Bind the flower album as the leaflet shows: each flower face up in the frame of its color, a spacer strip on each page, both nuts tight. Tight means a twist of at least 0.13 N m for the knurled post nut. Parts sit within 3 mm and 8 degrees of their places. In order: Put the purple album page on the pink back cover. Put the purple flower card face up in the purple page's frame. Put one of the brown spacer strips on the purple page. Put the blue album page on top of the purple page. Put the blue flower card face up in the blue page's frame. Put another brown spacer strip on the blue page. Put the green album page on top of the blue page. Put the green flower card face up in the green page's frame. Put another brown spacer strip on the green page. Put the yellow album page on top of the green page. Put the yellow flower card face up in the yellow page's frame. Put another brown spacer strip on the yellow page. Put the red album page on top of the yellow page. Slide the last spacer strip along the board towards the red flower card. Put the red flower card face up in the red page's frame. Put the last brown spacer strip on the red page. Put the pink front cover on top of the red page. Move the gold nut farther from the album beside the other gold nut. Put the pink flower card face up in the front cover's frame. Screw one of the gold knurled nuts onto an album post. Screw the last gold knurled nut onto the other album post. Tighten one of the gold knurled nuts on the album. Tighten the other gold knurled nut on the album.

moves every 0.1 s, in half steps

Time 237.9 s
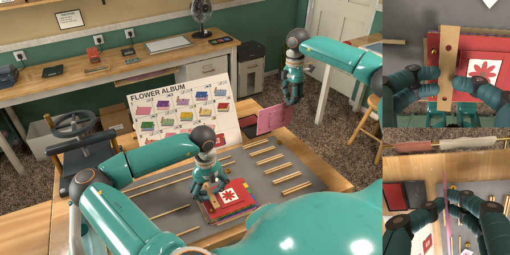C536 R578643473501600500534499406000t500492645i512507646m488507646e622598415 L496674393503600501594497534013t500516629i512485631m488485630e428616357

L498500499
L494502491
L488502485
L487504483500498500500
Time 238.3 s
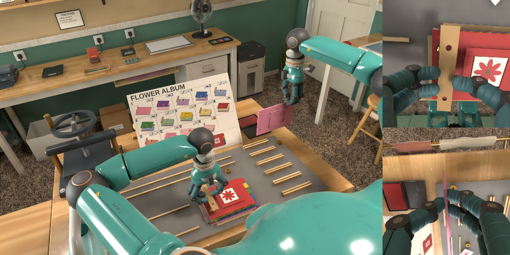C536 R578642473501600500534499406000t500492645i512507646m488507646e622598415 L494674391503600501594497535013t500516629i512485631m488485630e427616356

L488504485
L492502490
L496500495
L499504497t500499500i500502499
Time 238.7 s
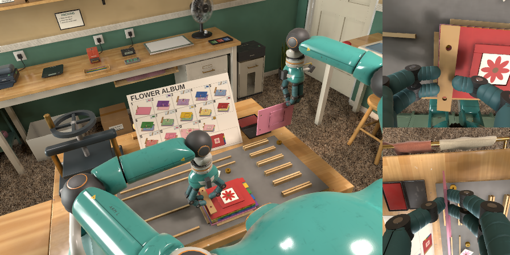C536 R578642473501600500534499406000t500492645i512507646m488507646e622598415 L493674389503600501594497535013t500515629i512485631m488485630e425616354

L500506500
L500506500
L500506500
L500508500
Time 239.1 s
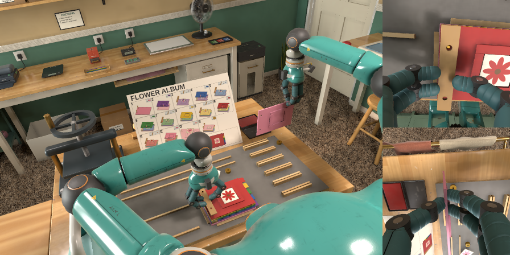C536 R578642473501600500534499406000t500492645i512507646m488507646e622598415 L493676389503600501594497535013t500516629i512486630m488485630e425617354

L500510500
L500516500m500501500
L500520500
L500514500
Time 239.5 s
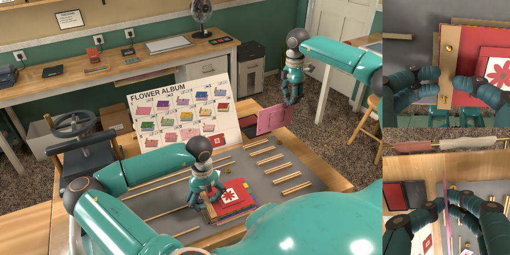C536 R578643473501600500534499406000t500492645i512507646m488507646e622598415 L493679389503600501594497535014t500516629i512486630m488485630e425619354

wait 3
L502502501
L501502503
hold
L499502502
L497502501
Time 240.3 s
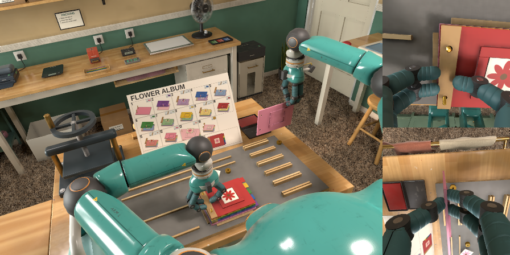C536 R578643473501600500534499406000t500492645i512507646m488507646e622598415 L493679389503600501594497535014t500516629i512485630m488485630e425619354

hold
L498502499
hold
L502498497
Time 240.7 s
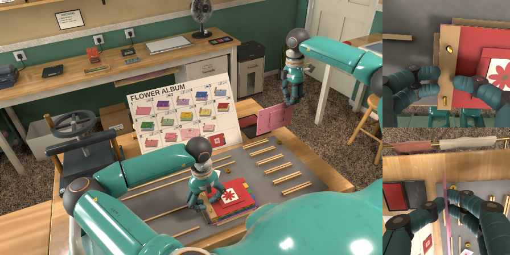C536 R577642473501600500534499406000t500492645i512507646m488507646e622598415 L492680389503600501594497535014t500516630i512485630m488485630e425619353

hold
Rt500521489i500483491 L502500501
L503500502
hold
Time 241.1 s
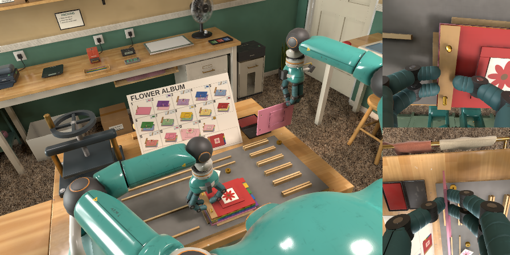C536 R577642473501600500534499406000t500492645i512507646m488507646e622598415 L493680389503600501594497535014t500516630i512485630m488485630e425619354

L499500502
hold
hold
hold
hold
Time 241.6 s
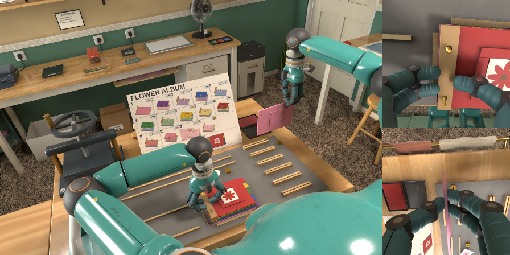C536 R578642473501600500534499406000t500492645i512507646m488507646e622598415 L493679390503600501594497535014t500516630i512485630m488485631e425619354

R493498489494504501500 Li500501500
R482498475491510504500 Lt500499500m500501500
R467496458481516507500 Lt500501500i500499500m500499500
R459494444476520509500 Lt500502500i500498500m500498500
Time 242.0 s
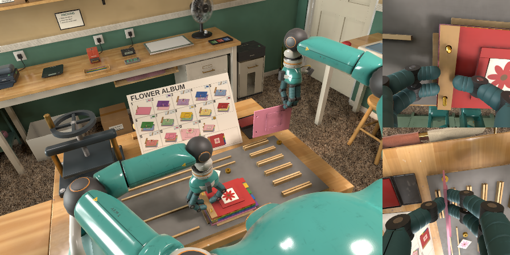C536 R572642466497599490526491404000t500492645i512507646m488507646e622598416 L493679390503600501594497535015t500517630i512485631m488485631e425619354

R454494437473522509500 L498498499t500504500i500496500m500496500
R453494436471524508500 L500496500t500511501i500490500m500490500
R451494435470524507500 L500484500t500517502i500482503m500482503
R451494435470522507500 L500470500503498499500t500517508i500476514m500476514
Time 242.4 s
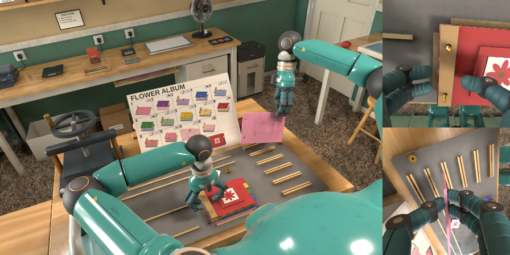C536 R563641454490596474512475404000t500492645i512507646m488507646e620599416 L493678389503600501594497535034t500527631i512476631m488476631e425618354

R453496436470522507500 L497454498507492497500t500524515i500477515m500475515
R453496436468522506500 L496442495510488495500t500526512i500473510m500477510
R451494435467522503500 L493438493515480491500t500528507i500478504m500476504
R452494433468520502500 L489442491519474488500t500526502i500478502m500476502
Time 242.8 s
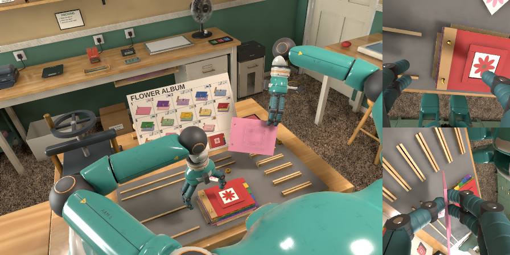C536 R551639437480586453496452413000t500492645i512507646m488507646e620602417 L491665389507599512588488546105t500562646i512440647m488440647e421612349

R454496434467520501500 L487444490521472485500
R453496436467520501500 L489444491519472484500i500490499m500491499
R453496436467520501500 L489444491519472481500t500503499i500495499
R453496436465518500500 L491444492519472481500
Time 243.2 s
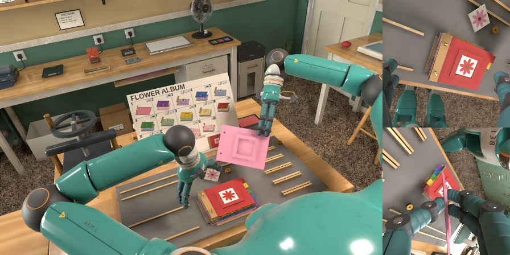C536 R541638423472573438483432428000t500492645i512507646m488507646e619605418 L489653387515594529574470560126t500575646i512427647m488427647e415607339

R453496436466516498500e493512503 L497448498520472479500e480476452
R455496439468516499500 L507452507518474478500e488480467
R466496453475512499500 L527458521517476475500
R478498468482508498500 L543466533517476475500
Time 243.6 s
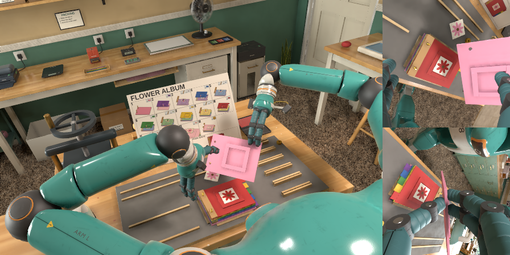C536 R532637411467560427475420446000t500492645i512507646m488507646e618608418 L493643390523586545555450567126t500575645i512426646m488426646e412604332

R489500484490504501500 L550470540517476475500
L551470539516476474500
L542474531514480478500
R500500500500500500500 L529482522511486486500
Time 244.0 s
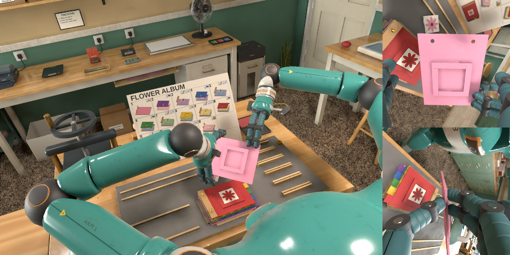C536 R532637410466557426475418448000t500492645i512507646m488507646e618609418 L503637398528576558534435568126t500575645i512426646m488426646e416605340

L514490511507494493500
hold
L500500500
hold
L501502503
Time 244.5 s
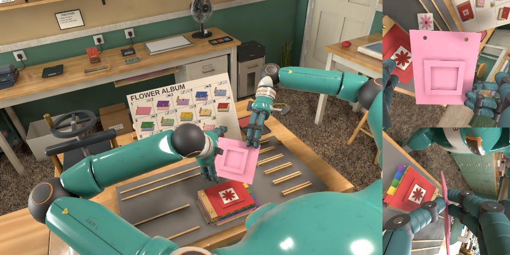C536 R531637409466557426475418448000t500492645i512507646m488507646e618609418 L504636399529575560532433567126t500575645i512426646m488426646e417606342

L504512509497500501500
L506524518494500501500
L509532524494500501500
L511536528496500500500
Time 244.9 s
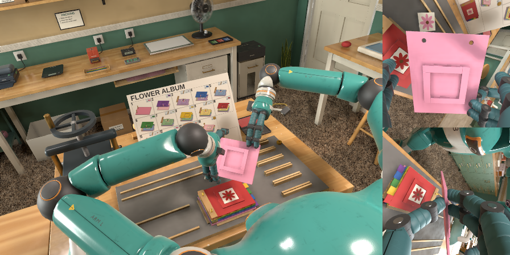C536 R531637410466557426475418448000t500492645i512507646m488507646e618609418 L505640402529577558533436569126t500575645i512426646m488426646e419609345

L512532526
L509528520e509512515
L508518514
L504512509500500500500
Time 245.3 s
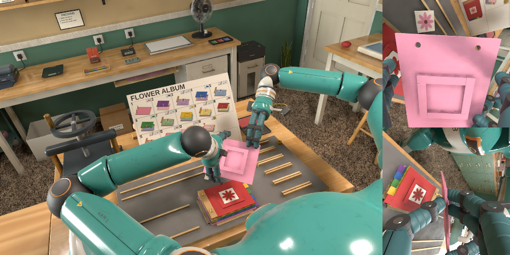C536 R531637410466557426475418448000t500492645i512507646m488507646e618609418 L507646407529577557532436570126t500575645i512426646m488426646e421612349

hold
L500502500
R500500500
hold
Lt500495500i500505500m500505500
Lt500487500i500513500m500513500
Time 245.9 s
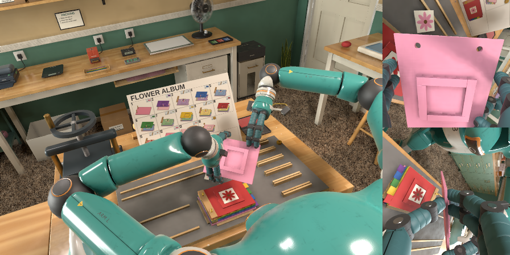C536 R531637410466557426475418448000t500492645i512507646m488507646e618609418 L507647407529577557532436570126t500572645i512429647m488430647e421612349

Lt500487500i500512500m500512500
Lt500498500i500501500m500501500
Lt500497503i500501502m500501502
Lt500492504i500504503m500505503
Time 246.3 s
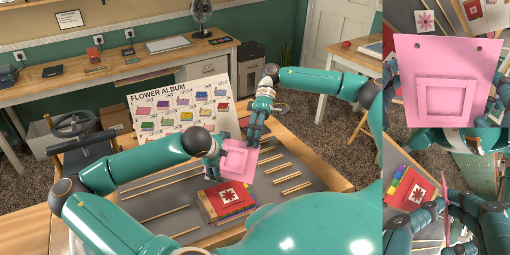C536 R531637410466557426475418448000t500492645i512507646m488507646e618609418 L507647407529577557532436570118t500568646i512433647m488433647e421612349

Li500506502
Lt500491501i500507501m500507501
Lm500507501
hold
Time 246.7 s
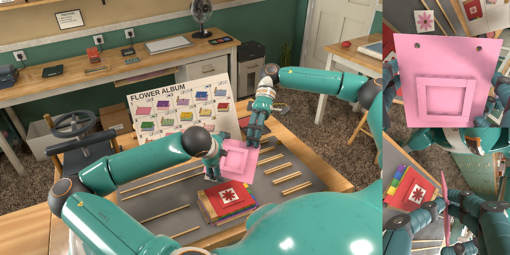C536 R531637409466557426475418448000t500492645i512507646m488507646e618609418 L507647407529577557532436570116t500567646i512434647m488434647e421612349

Lt500492502
Rt500516492i500487494m500486493
Rt500506498i500495498m500495498
Rt500499500i500501500m500501500
Rt500498500i500502500m500502500
Rt500497500i500503500m500503500
Rt500496500i500504500m500504500
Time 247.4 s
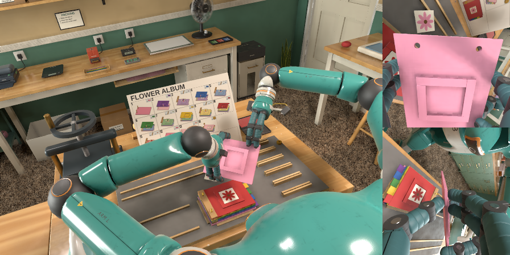C536 R531637410466557426475418448003t500489645i512510647m488509647e618609418 L507647407529577557532436570116t500567646i512434647m488434647e421613349

Rt500490500i500509500m500509500
hold
Rt500494500m500506500
Rt500498500m500503500
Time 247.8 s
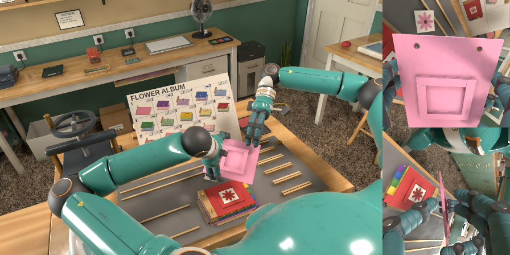C536 R531637410466557426475418448021t500480645i512518647m488518647e618609418 L507647407529577557532436570116t500567646i512434647m488434647e421613349

R502500501
R504494509m500501500
R509488520 L500500500498500499500
R516488531504498500500 L500508496493494500500
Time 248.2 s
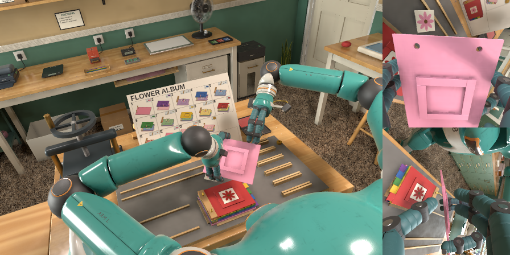C536 R533635412466558426475418448022t500480645i512519647m488519647e618608418 L507647407529578556532437571116t500567646i512434647m488434647e421612349

R525494543512494500500 L500516493485488498500
R531512549522490502500 L499522490476482497500
R534530551531486503500 L497528486472478497500
R537540554534484502500 L497530486471476498500
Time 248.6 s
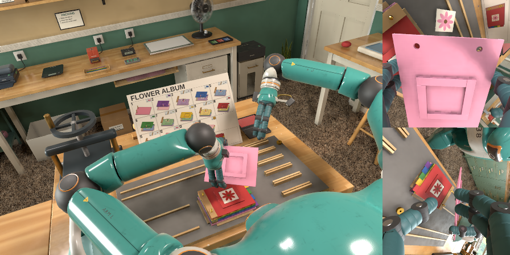C536 R540639423470569434481428433022t500480645i512519647m488519647e618607418 L507653405523586545520450584116t500567646i512434647m488434647e424613352

R539542552534482502500 L498532485471474498500
R539542552534482502500 L498532485471474501500
R539542552533480499500 L497532486471474501500
R539542552533480499500 L498530487473472502500
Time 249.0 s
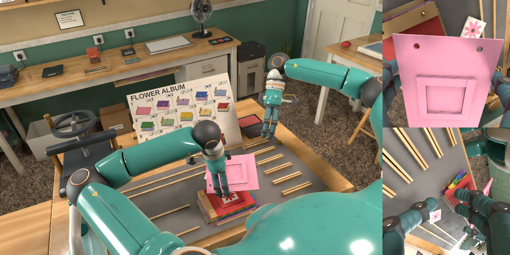C536 R547648433477582447492444417022t500480645i512519647m488519647e619607418 L506659401516593532504467594116t500567646i512434647m488434647e427614356

R537544551532480498500 L497532486474472505500
R537542551533478497500 L498532485472472507500
R536542553531478496500 L499532486472472507500
R536542553531478496500 L499532486474470508500
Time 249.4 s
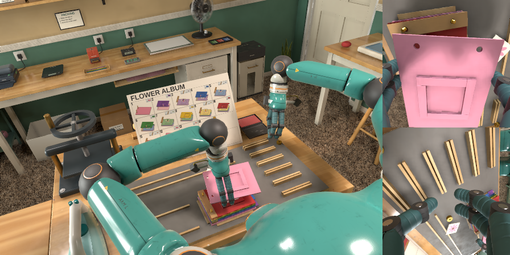C536 R555657445485592464505465407022t500480645i512519647m488519647e621608417 L505666398507599515484487598116t500567646i512434647m488434647e432616361

R539544552532478494500 L498530487477472507500
R540544550530478493500 L497526489481476507500
R537544551529476492500 L496520491484482507500
R535542550529476492500 L499510494491490504500
